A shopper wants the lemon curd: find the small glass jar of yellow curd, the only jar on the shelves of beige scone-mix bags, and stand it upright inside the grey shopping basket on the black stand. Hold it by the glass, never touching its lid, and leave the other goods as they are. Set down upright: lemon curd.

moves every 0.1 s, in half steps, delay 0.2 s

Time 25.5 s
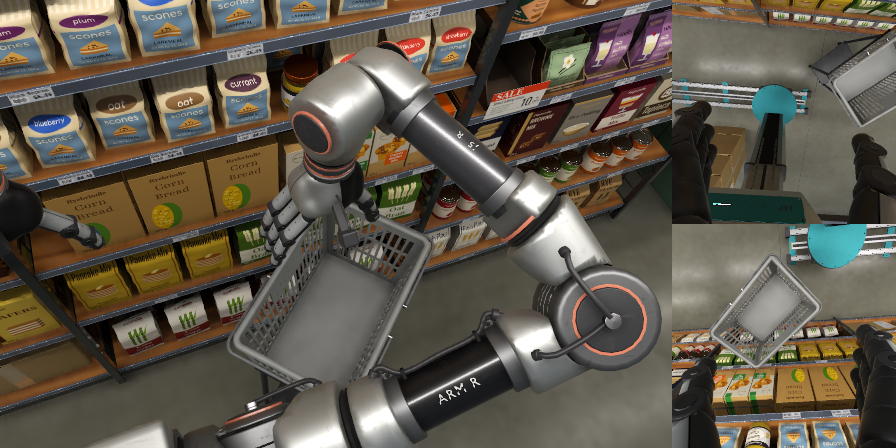C559 R506667354500600500407500464126t500425645i523574647m500574647r477574647e573630310 L415665339500600500593500536126t500576645i523426647m500426647r477426647e339616305

hold
R500504500 L500504500
R500514500e500514500 L500514500e500514500
R500526500e500528500 L500526500e500528500
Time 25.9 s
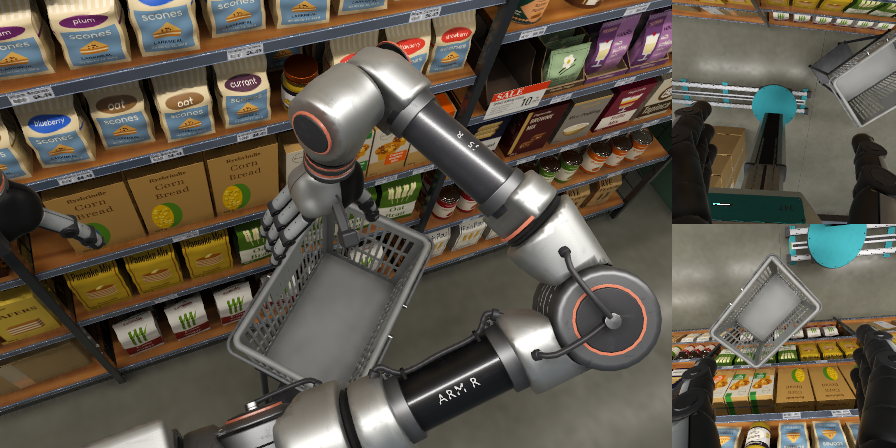C559 R506668354500600500407500464126t500425645i523574647m500574647r477574647e573630310 L415666339500600500593500536126t500576645i523426647m500426647r477426647e339616305

R500538500e500538500 L500538500e500538500
R501548502e501544502 L500548500e498542501
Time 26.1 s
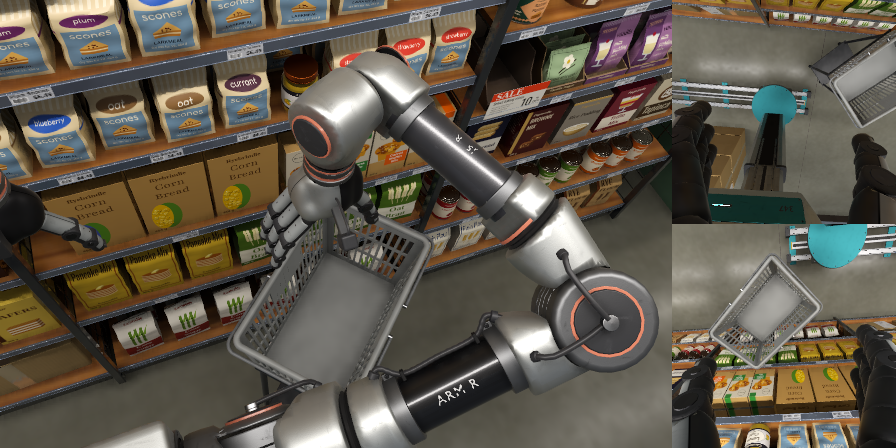C559 R506670354500600500407500464126t500425645i523574647m500574647r477574647e574634310 L415669339500600500593500536126t500576645i523426647m500426647r477426647e339619305

R500550500e503546501 L500550500e499544503
R500544500e501542502 L501544502e499542503
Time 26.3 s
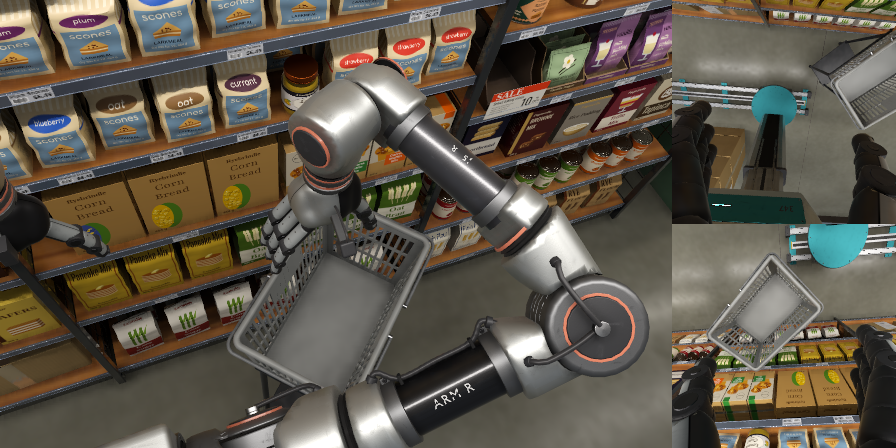C559 R506677354500600500407500464126t500425645i523574647m500574647r477574647e574639310 L415676339500600500593500536126t500576645i523426647m500426647r477426647e339624306

R500536500e500538500 L500536500e500538500
R500536500e499538498 L500536500e499538498
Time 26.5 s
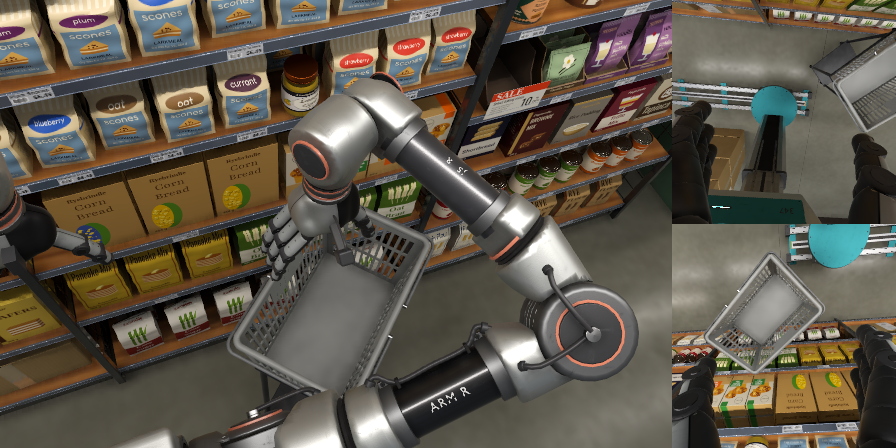C559 R506681354500600500407500464126t500425645i523574647m500574647r477574647e574643310 L415679339500600500593500536126t500576645i523426647m500426647r477426647e339628306

R500538500e499540498 L500538500e499540498
R500542500e500542500 L500544500e500542500
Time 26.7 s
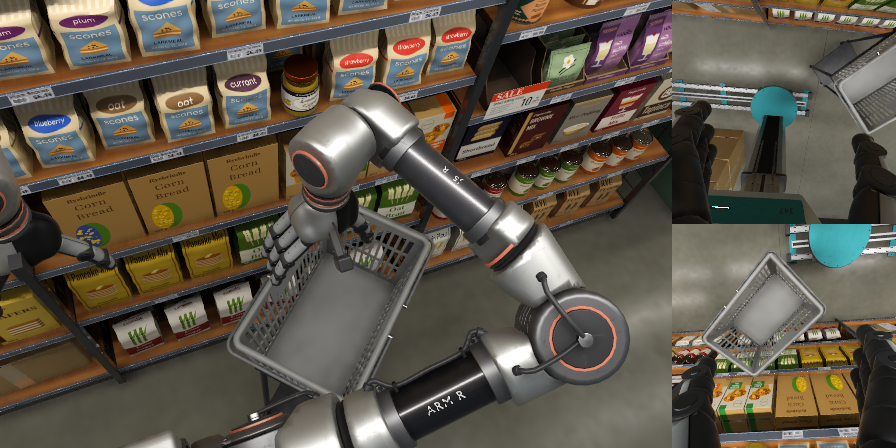C559 R506685354500600500407500464126t500425645i523574647m500574647r477574647e574648310 L415683339500600500593500536126t500576645i523426647m500426647r477426647e339633306

R500542500e500542500 L500542500e500542500
R500542500e500542500 L500542500e500542500
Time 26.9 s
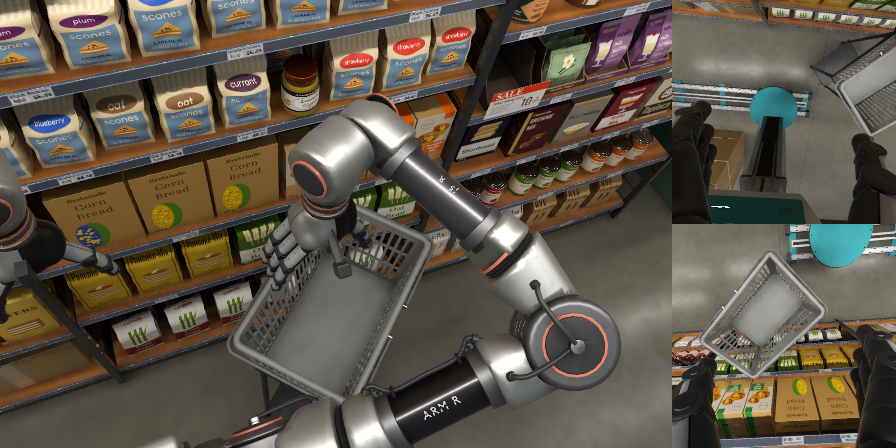C559 R506691354500600500407500464126t500425645i523574647m500574647r477574647e574652310 L415689339500600500593500536126t500576645i523426647m500426647r477426647e339637306

R500542500e500542500 L500540500e500542500
R500542500e500540500 L500540500e500542500
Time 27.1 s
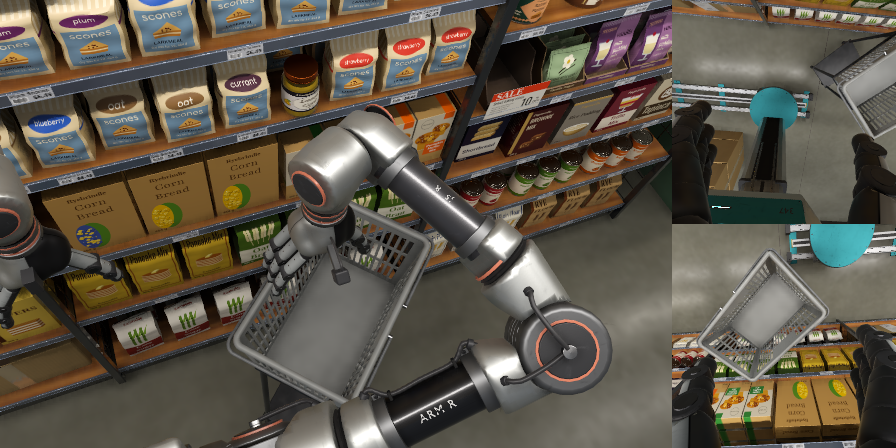C559 R506695354500600500407500464126t500425645i523574647m500574647r477574647e574657310 L415694339500600500593500536126t500576645i523426647m500426647r477426647e339642306

R500540500e500540500 L500540500e500540500
R500534500e499536498 L500536500e500538500
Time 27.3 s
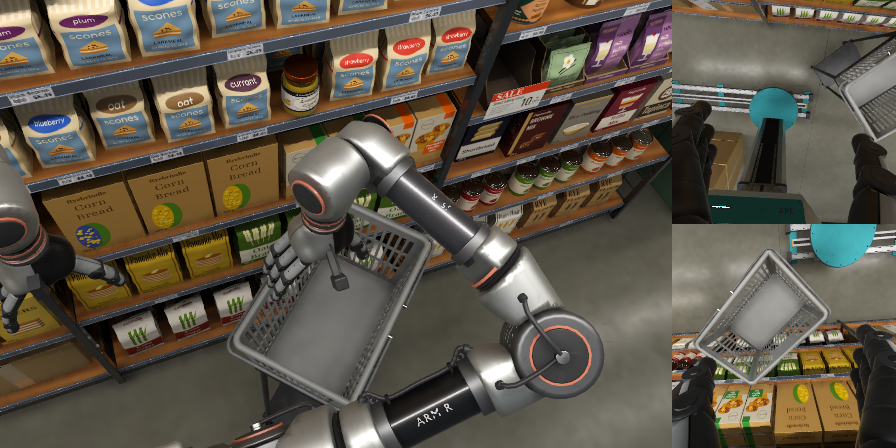C559 R506699354500600500407500464126t500425645i523574647m500574647r477574647e574661310 L415697339500600500593500536126t500576645i523426647m500426647r477426647e339647306

R500526500e497530497 L500526500e501534497
R500514500e497518499 L500514500e501520497
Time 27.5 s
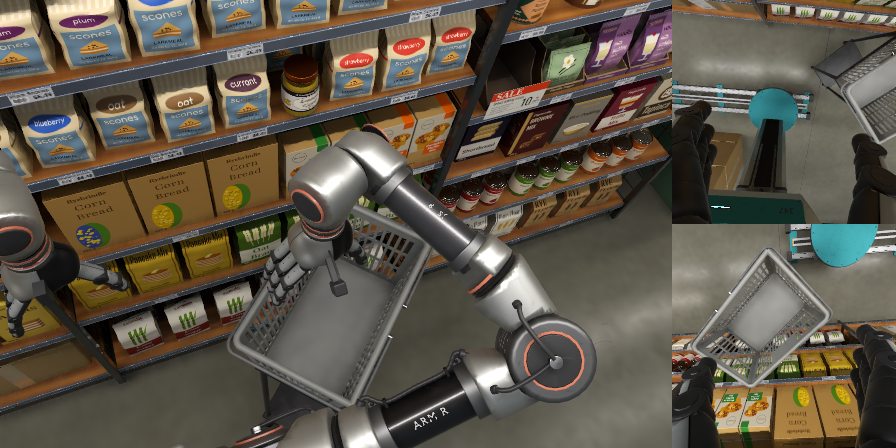C559 R506703354500600500407500464126t500425645i523574647m500574647r477574647e574666310 L415701339500600500593500536126t500576645i523426647m500426647r477426647e339651306

hold
hold
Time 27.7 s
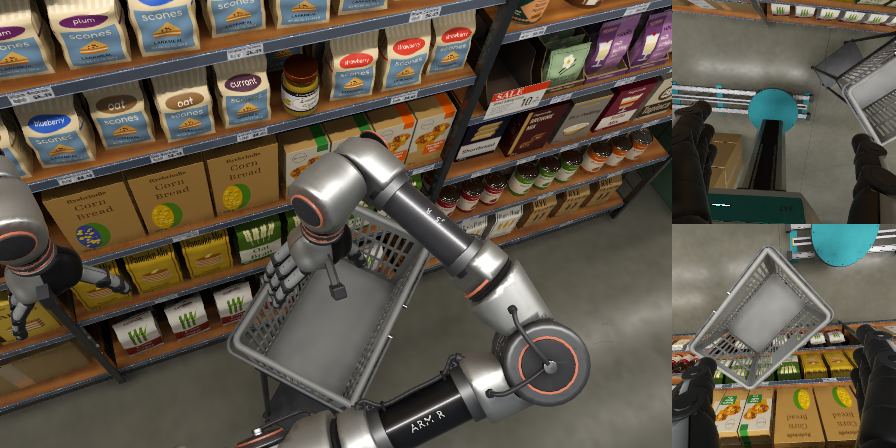C559 R506704354500600500407500464126t500425645i523574647m500574647r477574647e573668310 L415703339500600500593500536126t500576645i523426647m500426647r477426647e339654305

hold
hold
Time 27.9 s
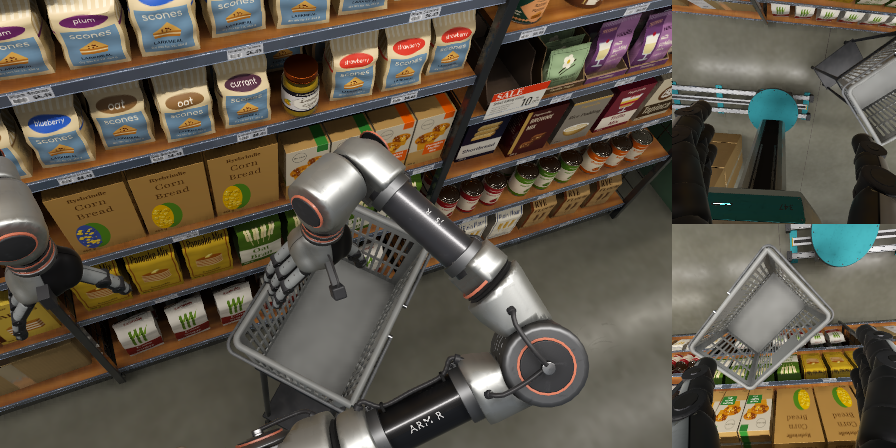C559 R506704354500600500407500464126t500425645i523574647m500574647r477574647e573668310 L415703339500600500593500536126t500576645i523426647m500426647r477426647e339653305

R500502504
R501502523508500503500t500506500i500494500m500494500r500494500
R503502544516500507500t500511500i500489500m500489500r500489500
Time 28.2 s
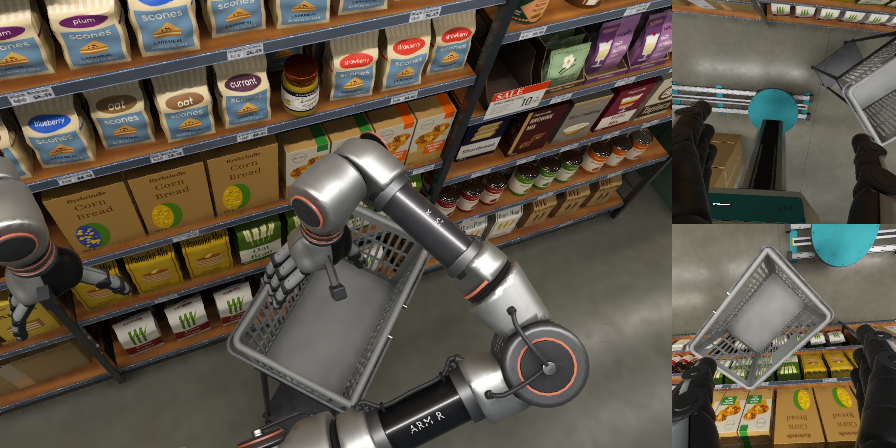C559 R506705354500600500407500464126t500425645i523574647m500574647r477574647e573668310 L415703339500600500593500536126t500576645i523426647m500426647r477426647e339653305

R503502568523500510500t500511500i500489500m500489500r500489500
R504504585530500512500t500509499i500490499m500490499r500490499
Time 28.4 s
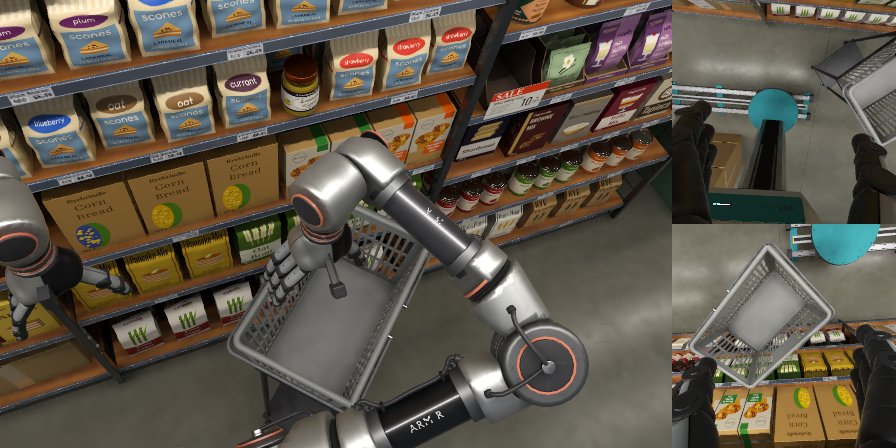C559 R506705357498600504407500464124t500428646i523570647m500570647r477570647e574669310 L415703339500600500593500536126t500576645i523426647m500426647r477426647e339653305

R504504591532500511500t500507499i500489499m500489499r500489499
R503504594535500512500t500506500i500496500m500496500r500496500
